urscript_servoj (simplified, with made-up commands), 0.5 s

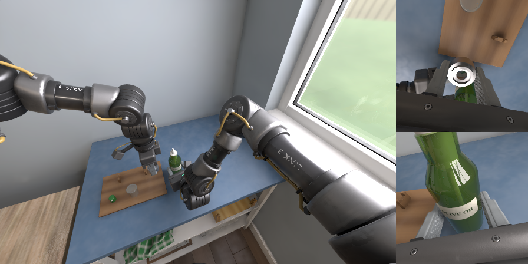R joints 92 -11 -144 106 -24 -81 -14, 545 41 40, 87 36 -34, 38 -92 0, 55. L joints 109 16 -115 107 -66 12 104, 491 123 129, 0 0 -100, 97 25 0, 39. Torso joints 703. Camera 133 -10 607, 75 -9 -66, -12 -99 0
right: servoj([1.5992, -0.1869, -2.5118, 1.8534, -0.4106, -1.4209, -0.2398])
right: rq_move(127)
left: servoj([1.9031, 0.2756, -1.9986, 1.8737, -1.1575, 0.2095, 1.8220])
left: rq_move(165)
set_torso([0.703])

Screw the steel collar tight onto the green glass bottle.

right: servoj([1.5993, -0.1861, -2.5100, 1.8536, -0.4116, -1.4204, -0.2410])
right: rq_move(150)
left: servoj([1.9958, 0.1100, -1.9287, 1.5898, -1.2527, 0.4160, 2.5397])
left: rq_move(187)
